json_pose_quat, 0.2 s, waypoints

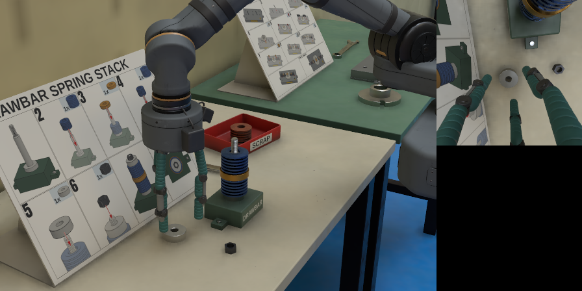R 492 324 49, 0 1 -100, -81 -59 0, 68. Camera -71 1151 631, 45 -79 -41, -87 -50 0
{"arm": {"position": [0.492, 0.324, 0.049], "rotation": [0.003, -0.893, 0.451, 0.001], "gripper": 0.068}}

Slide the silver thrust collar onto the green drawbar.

{"arm": {"position": [0.493, 0.324, 0.045]}}
